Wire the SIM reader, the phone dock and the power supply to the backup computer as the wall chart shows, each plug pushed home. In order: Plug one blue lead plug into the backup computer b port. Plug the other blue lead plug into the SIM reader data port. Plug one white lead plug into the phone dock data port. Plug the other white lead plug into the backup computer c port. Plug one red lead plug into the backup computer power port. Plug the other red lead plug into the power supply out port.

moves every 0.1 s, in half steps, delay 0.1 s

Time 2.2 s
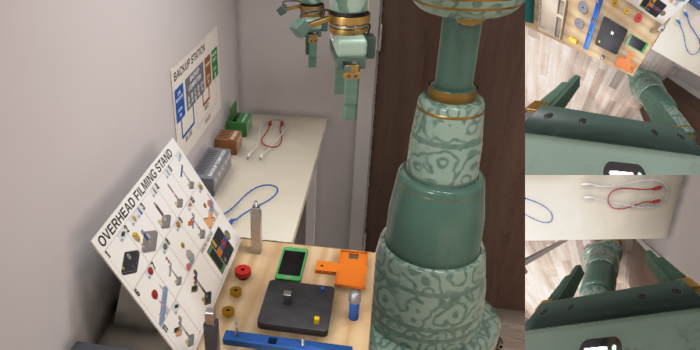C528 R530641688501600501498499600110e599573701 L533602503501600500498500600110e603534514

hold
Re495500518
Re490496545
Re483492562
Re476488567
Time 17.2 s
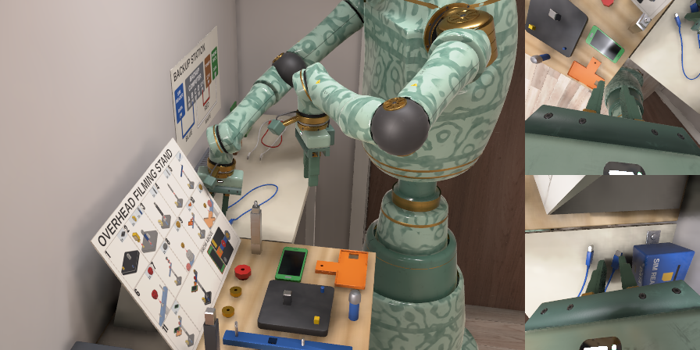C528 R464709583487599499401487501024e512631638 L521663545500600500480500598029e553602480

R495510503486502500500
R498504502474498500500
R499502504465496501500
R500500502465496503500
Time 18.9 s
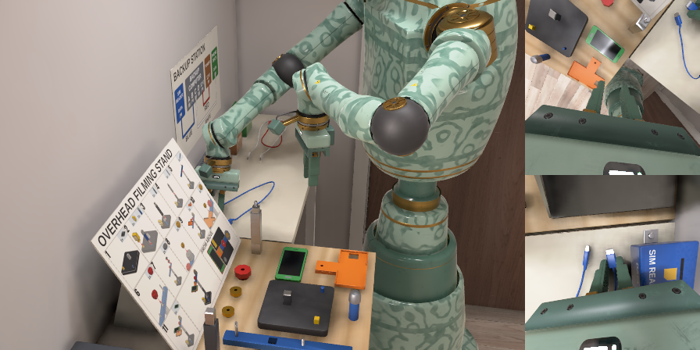C528 R463711583491596474401493507015e512635650 L521663545500600500480500598029e553602480

R498502502499532490500
R498502502499532492500
R498504502503530494500
R498504502509528495500
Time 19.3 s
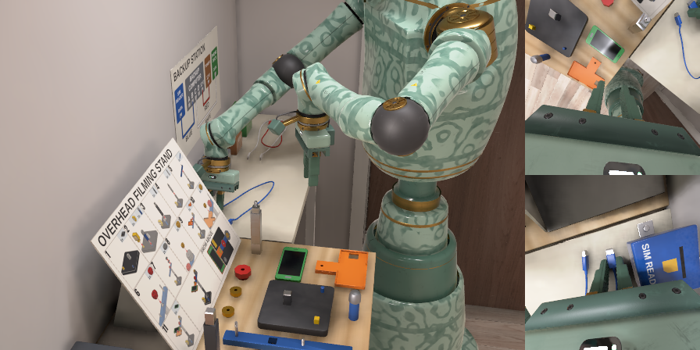C528 R463711583492597475404500528015e512635649 L521663545500600500480500598029e553602480

R498506502513524496500
R498508502515518494500
R498510502517510492500
R500510502515504494500
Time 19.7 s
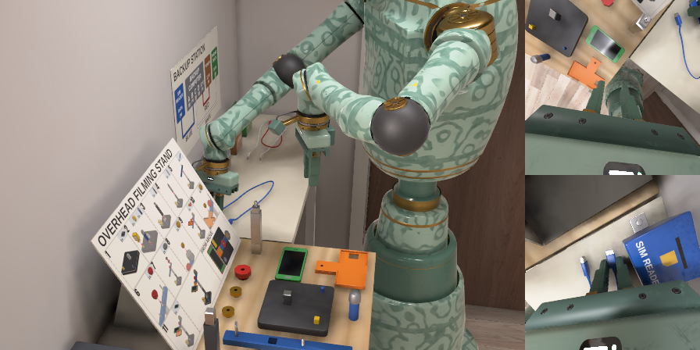C528 R463712583492598484410500544015e512633643 L521663545500600500480500598029e553602480

R500510502508502497496
R500508502504502499508
hold
R500508502500500500500
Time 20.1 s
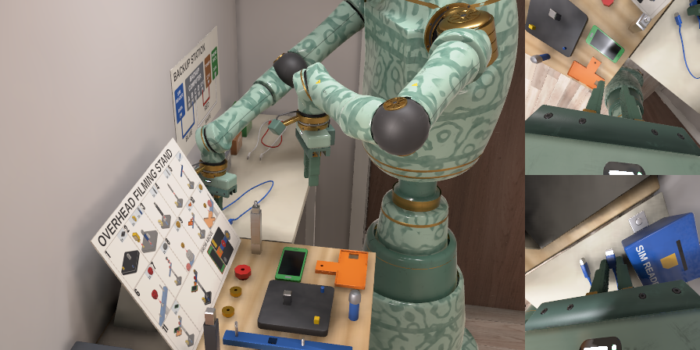C528 R463712583495599490411500546015e512630636 L521663545500600500480500598029e553602480

hold
hold
R500502502500500500490
R501494504
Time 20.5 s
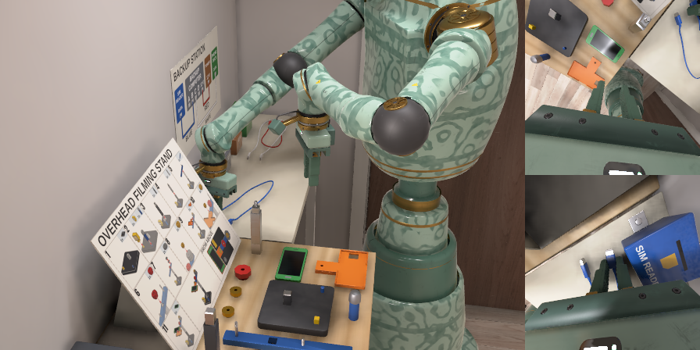C528 R463712583495599490411500546015e512630636 L521663545500600500480500598029e553602480

R505482509500508500500
R510468514500520500500e487508551
R517462523500536500500e487510565
R522464531500550498500
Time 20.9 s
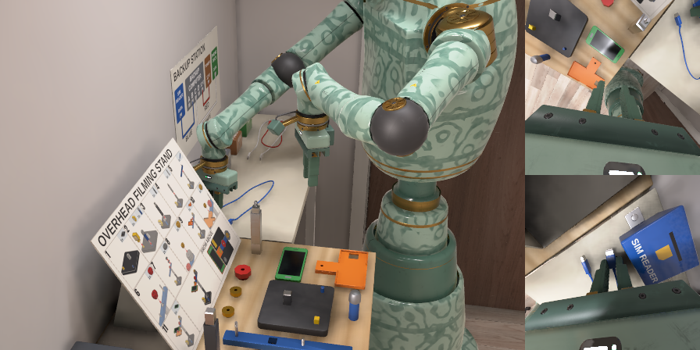C528 R463709584494599491415500552014e511632642 L521663545500600500480500598029e553602480

R525468538498560498500
R524474542498564498500
R518484543500566498500
R514494542500566498500
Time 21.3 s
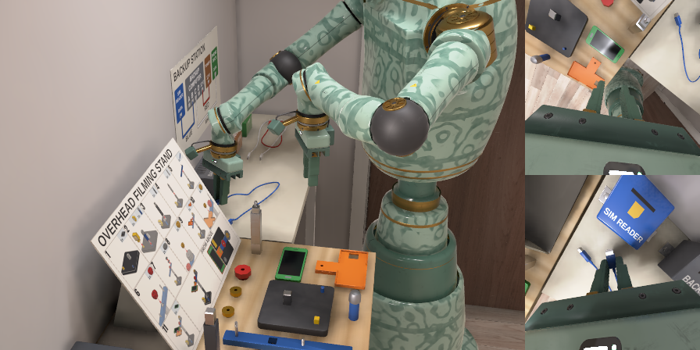C528 R468702592491599493442500581014e510635656 L521663545500600500480500598029e553602480

R510502544500566498500
R508504546500564498500
R506506543500562498500
R507506537500558500500
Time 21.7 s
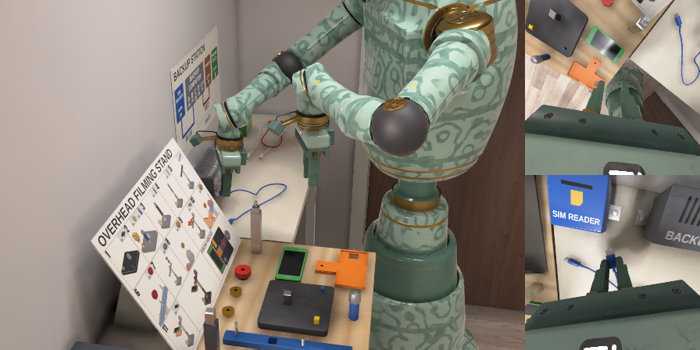C528 R470701601489599497485501599014e512638664 L521663545500600500480500598029e553602480

R504504529500544500500
R503502519500530500500
R503502510
R501500504
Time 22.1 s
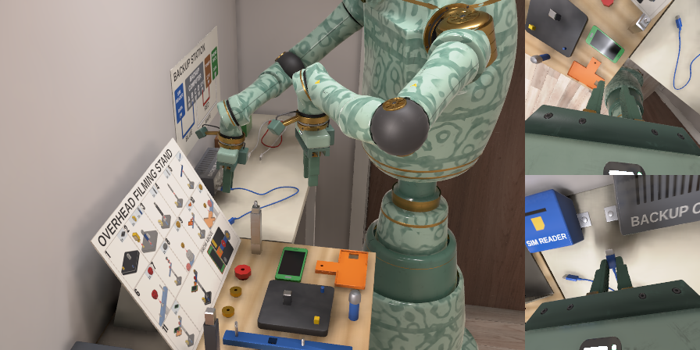C528 R471702607489599501518501598014e514639668 L521663545500600500480500598029e553602480

R500498500500500500500
R500498500
hold
R501500504
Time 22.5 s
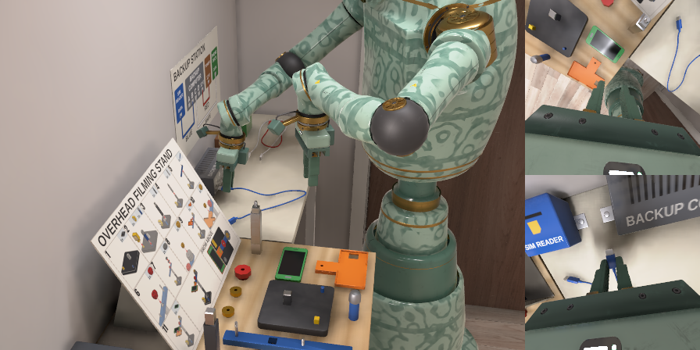C528 R471702607489599501519501598014e514639668 L521663545500600500480500598029e553602480

R502500514
R504500527
R506500543
R508500558e507494553
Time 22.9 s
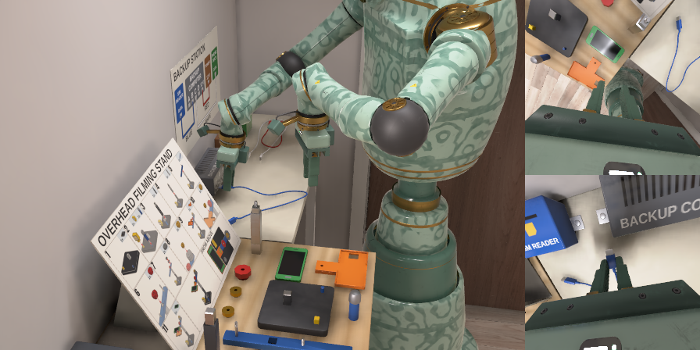C528 R471703610489599501519501598014e515640671 L521663545500600500480500598029e553602480

R509502562500500498500
R506504557
R500514544
R495520532
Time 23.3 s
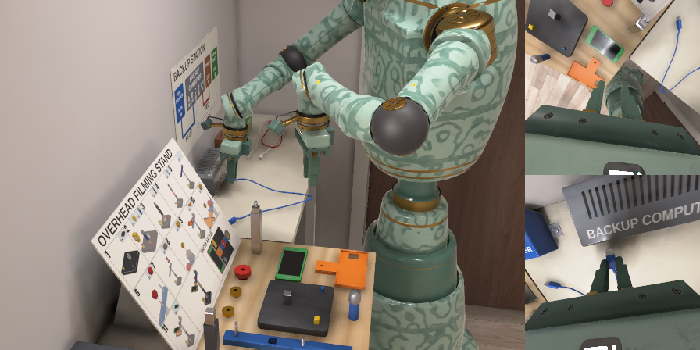C528 R473703622490599501519501598014e517639682 L521663545500600500480500598029e553602480

R493522521
R494516511
R497508504
R500502500
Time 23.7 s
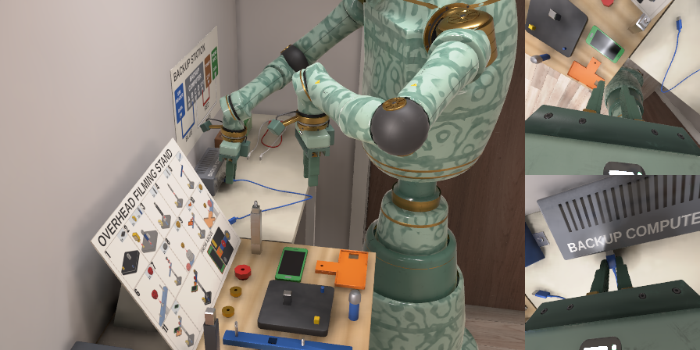C528 R471707627490599501519501598014e518639684 L521663545500600500480500598029e553602480

hold
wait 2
R498498502
R496498501
R492498503
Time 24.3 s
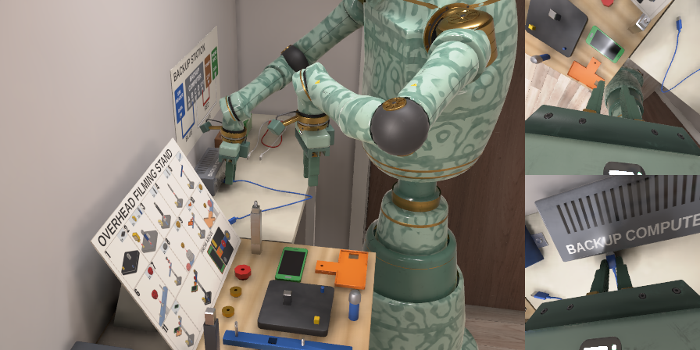C528 R471707627490599501519501598014e518639684 L521663545500600500480500598029e553602480

R490498503
R490498503
R488498502
R486498502
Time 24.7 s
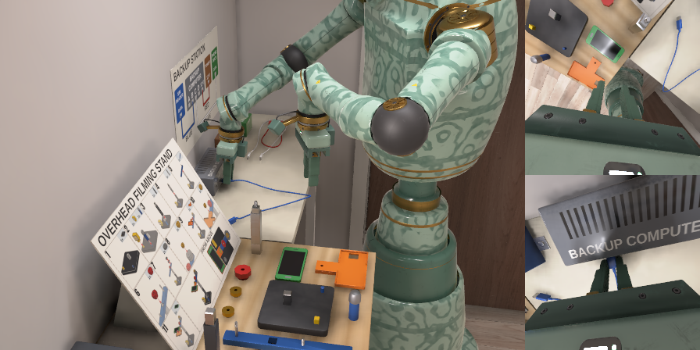C528 R469707627491600501519501598014e517639684 L521663545500600500480500598029e553602480

R481498503
R481498503
R479498505
hold
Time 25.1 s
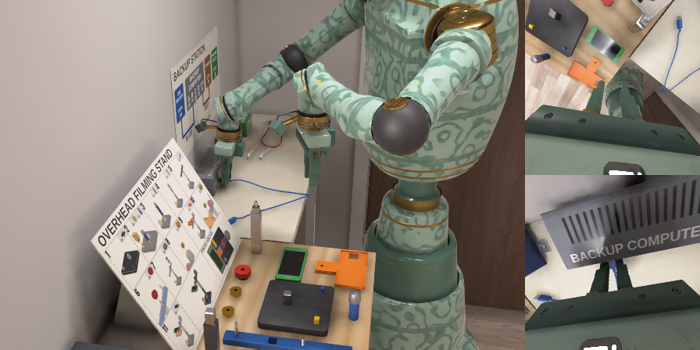C528 R468707628491600501519501598014e517638683 L521663545500600500480500598029e553602480

hold
R492498501
R496500501
R500500500
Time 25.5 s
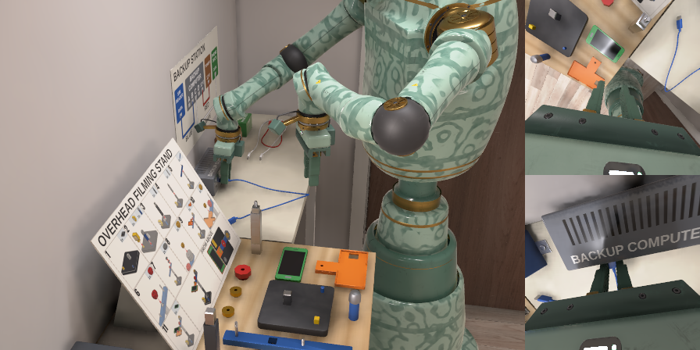C528 R468707628491600501519500598014e517638682 L521663545500600500480500598029e553602480

R504500499
hold
hold
hold
R504500499500500500510
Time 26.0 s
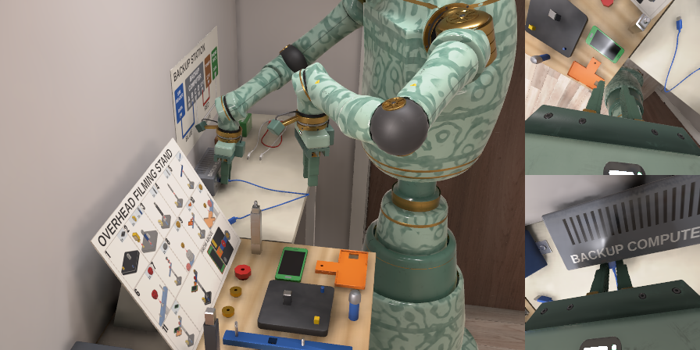C528 R468707628489599501519501598014e517639683 L521663545500600500480500598029e553602480

hold
hold
hold
R502494502
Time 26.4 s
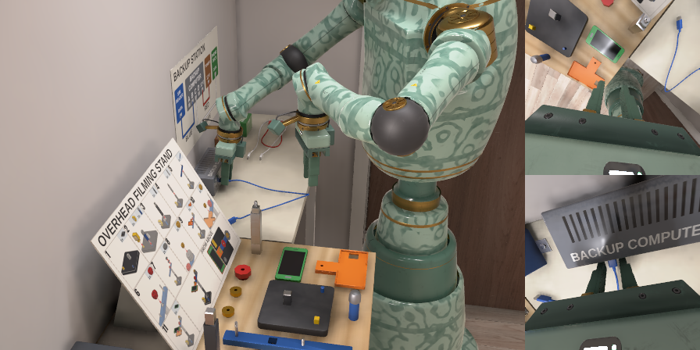C528 R468707627489599501519501598024e517639683 L521663545500600500480500598029e553602480

R502484502
R501470492498498500500
R503456476498492498500
R507450451496482497500
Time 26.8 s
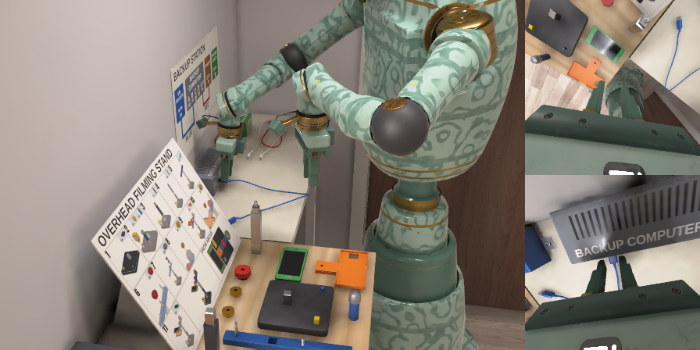C528 R469703627490599501518501598024e517638684 L521663545500600500480500598029e553602480

R509450421495472495500
R513466397493464493500
R515486381491460493500
R517506379491458493500
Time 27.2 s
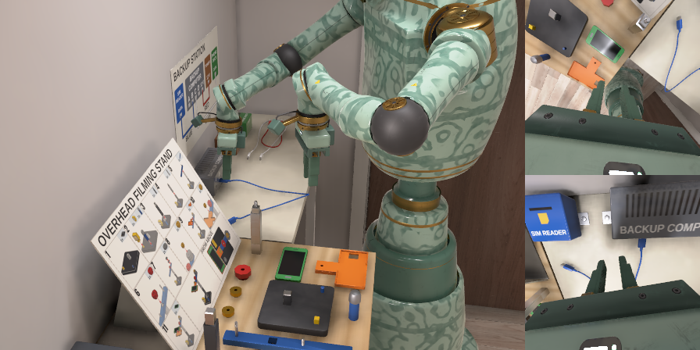C528 R471695609494600495497505600024e512636676 L521663545500600500480500598029e553602480

R517518383491458491500
R512522401493464493500
R508518428495474495500
R506510460496486497500
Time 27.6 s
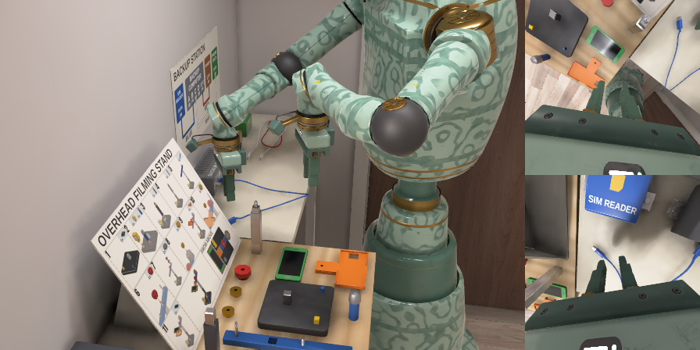C528 R474699587503599489471511595024e511635655 L521663545500600500480500598029e553602480

R502504484
hold
hold
hold
R494516499
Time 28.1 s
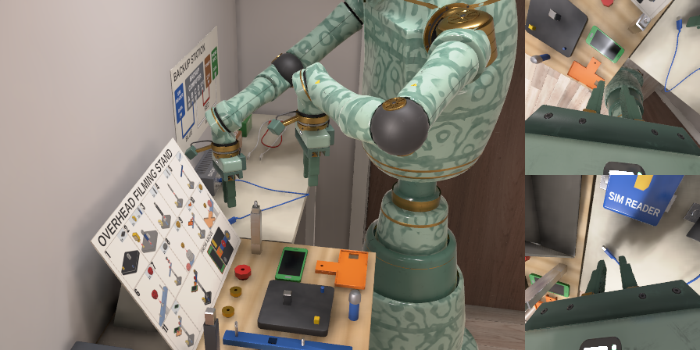C528 R474700583504599488467513594024e511635649 L521663545500600500480500598029e553602480

R488534498
R492540499
R498532500
R500524500
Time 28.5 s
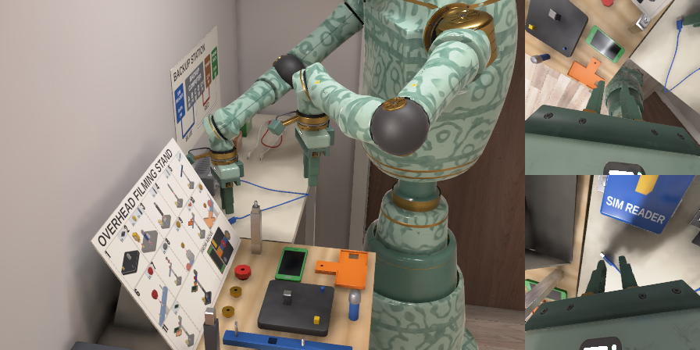C528 R472705583504599488467513594024e512635646 L521663545500600500480500598029e553602480

R500518500
R500510500
hold
hold
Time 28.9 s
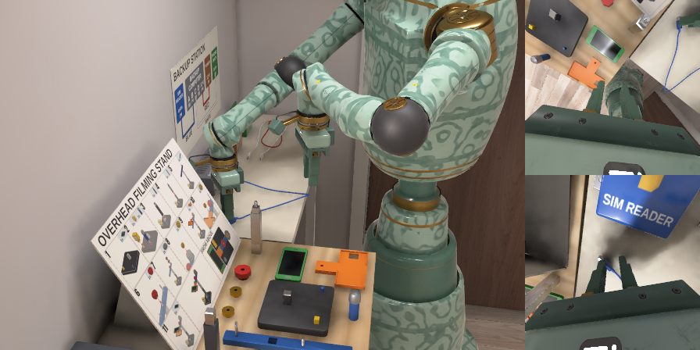C528 R472709583504599488467513594024e513635644 L521663545500600500480500598029e553602480

R505504497500496500500
R509502493502494500500
R514504490502492500500
R514506490500494502500
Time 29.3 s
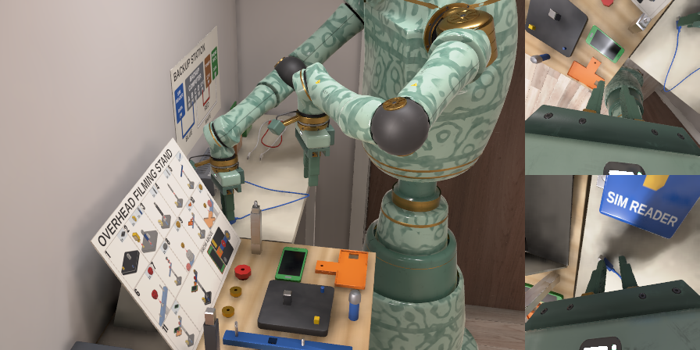C528 R473709582505599488465513593024e513636644 L521663545500600500480500598029e553602480

R511510492500494502500
R509512493500496502500
R507510497496498514500
R502504498488502525500
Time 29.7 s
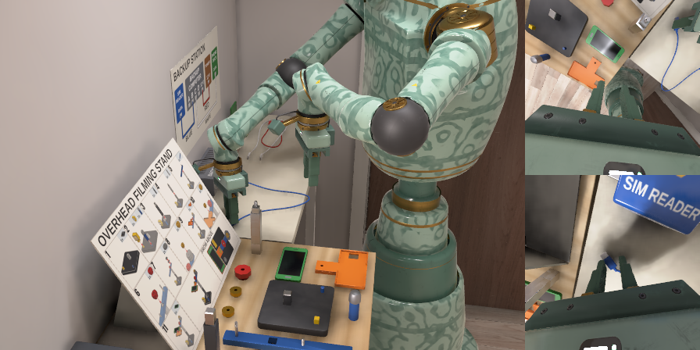C528 R475710580504599488461513591024e514636643 L521663545500600500480500598029e553602480

R502502502485504532500
R502500500486506530500
R502500500491504519500
R502500500
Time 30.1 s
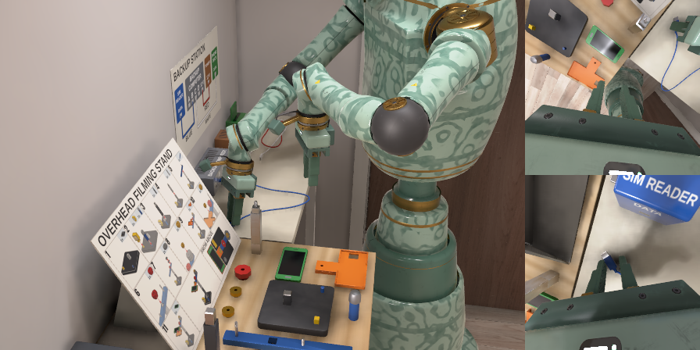C528 R476711580484597480461513591024e517642653 L521663545500600500480500598029e553602480

R502500500
hold
R502500500500500500497
R502500500500498500500
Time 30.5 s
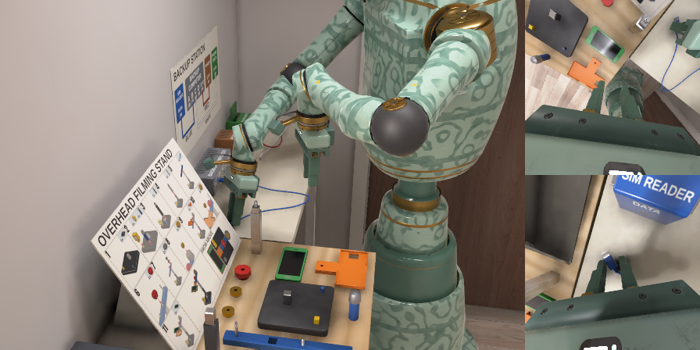C528 R476711580481596478461513591024e518643655 L521663545500600500480500598029e553602480

R502500500502498500497
R502500500502496500500
R500500500502494502497
R500500498502484502500
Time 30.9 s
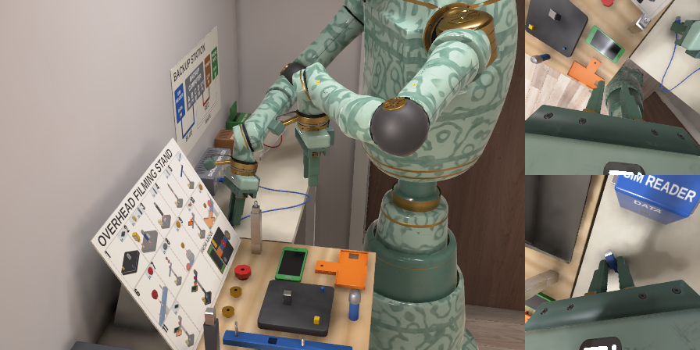C528 R476711580481596479459512591018e518643655 L521663545500600500480500598029e553602480

R500500498504476503497e488490500
R500502498504470503500
R502502498502468500500
R502502500504468499500
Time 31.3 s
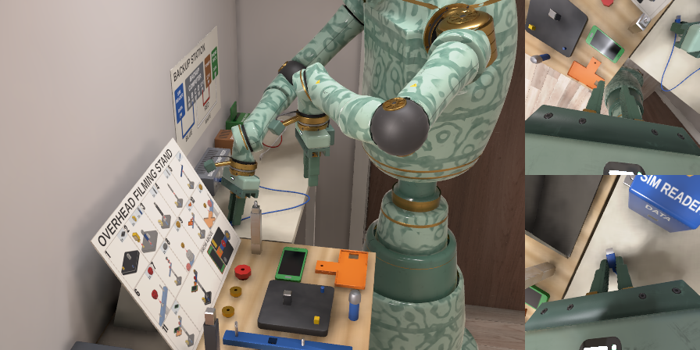C528 R476711579483596478446509583015e516641655 L521663545500600500480500598029e553603480

R502504500508470497500
R502506500515474496500
R502510498517480496500
R502510498519488495500
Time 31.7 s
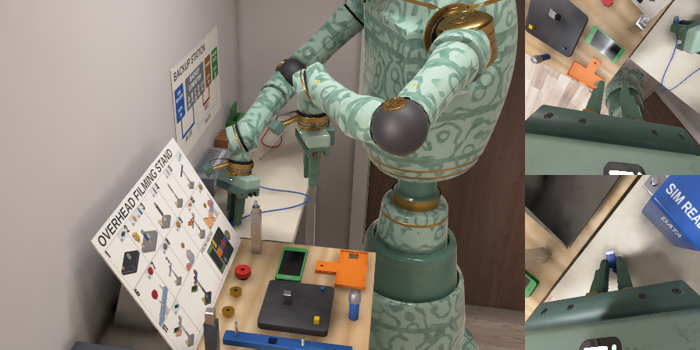C528 R476711579489597481429506570015e514639652 L521663545500600500480500598029e553602480

R500510498519494495500
hold
R502510500
hold
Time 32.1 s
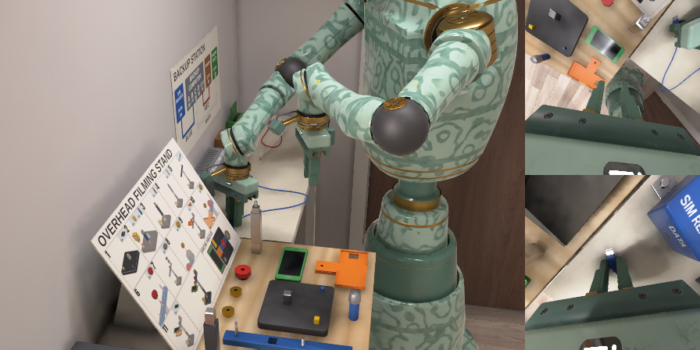C528 R476712579493599491425500567015e514636644 L521663545500600500480500598029e553602480

hold
R502504500502500498493
R502496500502502498493
R499482504500508500493
R496468512498518500500
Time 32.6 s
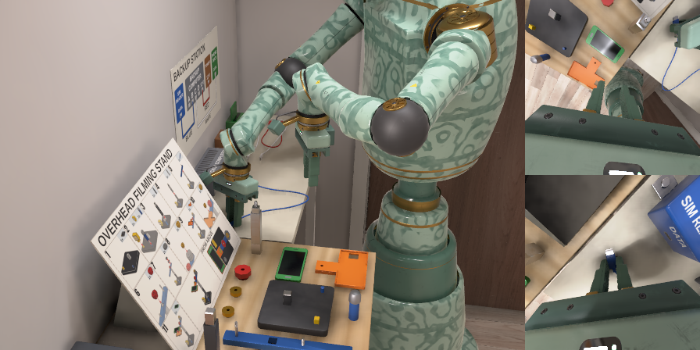C528 R476712579493599492425500567014e514636644 L521663545500600500480500598029e553603480

R491460521500536500500
R488460527500550500500
R485468532500558498500
R485478534498562498500
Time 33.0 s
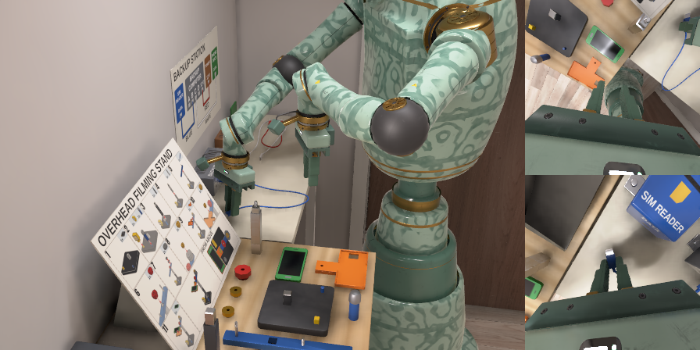C528 R474704583491599493443500582014e512636649 L521663545500600500480500598029e553602480

R485490534498564500500
R485498534500564500500
R485502532500560500500e498498514
R486502530500556500500
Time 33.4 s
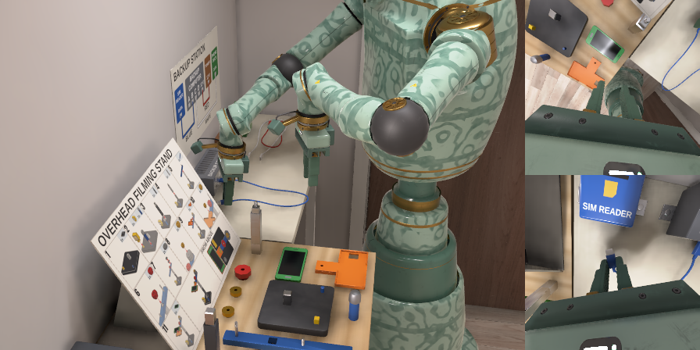C528 R471702590489599497485501599014e512636654 L521663545500600500480500598029e553603480

R488502525500542500500
R493502517500528500500
R497500508500514500500
R500500502
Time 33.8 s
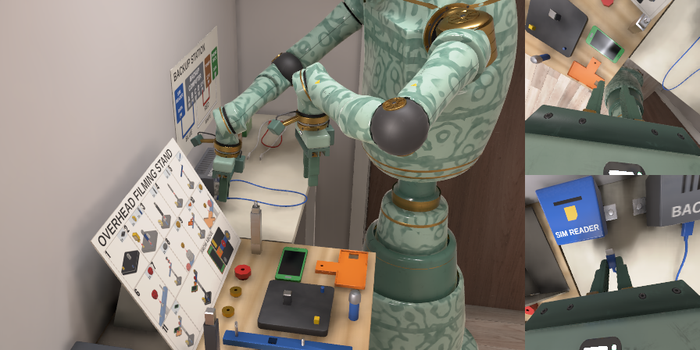C528 R469702595489599500516501599014e511636656 L521663545500600500480500598029e553602480

hold
R502500500500500500500
R500498498
R497500490
R493500477
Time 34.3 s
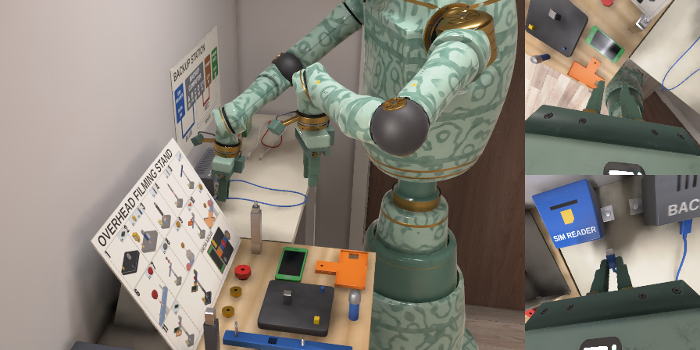C528 R469702595489599501518501598014e511636656 L521663545500600500480500598029e553602480

R489500464500502500500
R484502459
R482512467
R485520480500500500500
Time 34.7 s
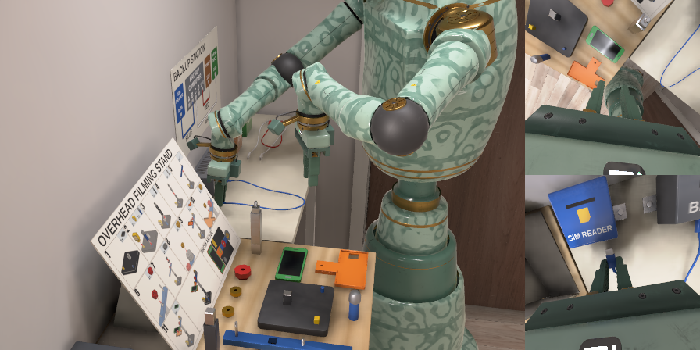C528 R466703589490599501519501598014e511634647 L521663545500600500480500598029e553602480

R487520490
R491516495
hold
hold
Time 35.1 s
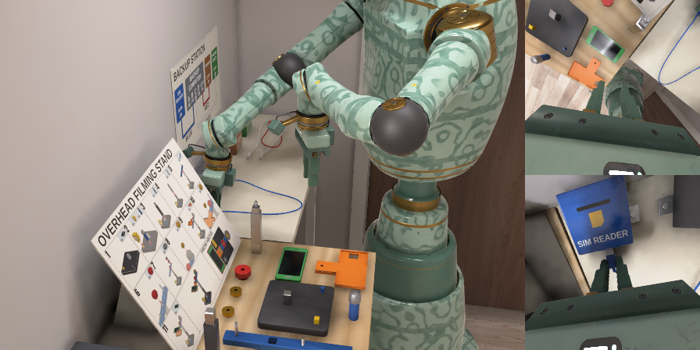C528 R464707586490599501519501598014e512632640 L521663545500600500480500598029e553602480

R500500502
hold
hold
hold
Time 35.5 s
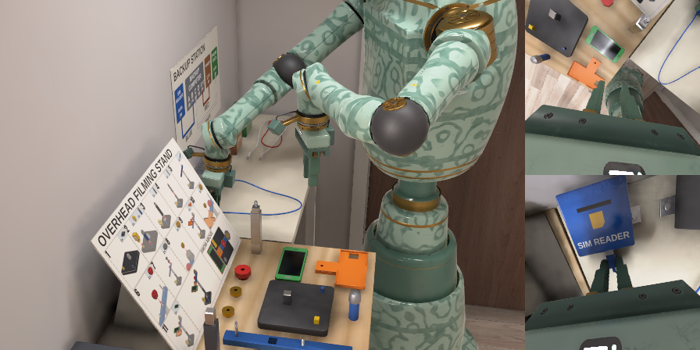C528 R463707586490599501519501598014e512632640 L521663545500600500480500598029e553602480

R500498500
R496498501
R492498501
R490500503
R490498503
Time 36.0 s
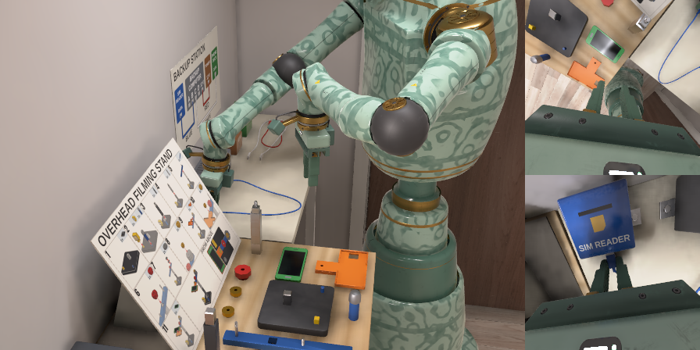C528 R462707586490599501519501598014e512632639 L521663545500600500480500598029e553602480

R488498502
R485498504
R483498504
R481498503
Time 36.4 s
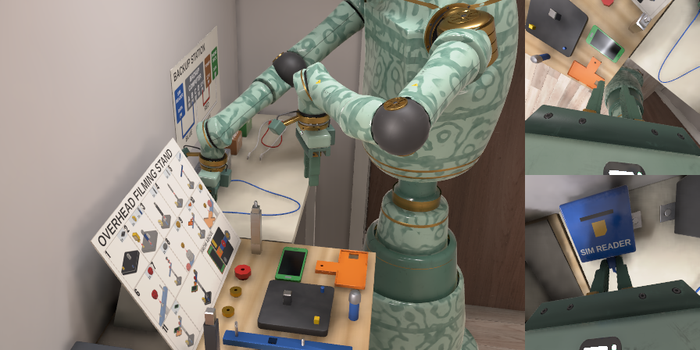C528 R461707586491600501519501598014e512630637 L521663545500600500480500598029e553602480

R479498503
hold
R488498502
hold
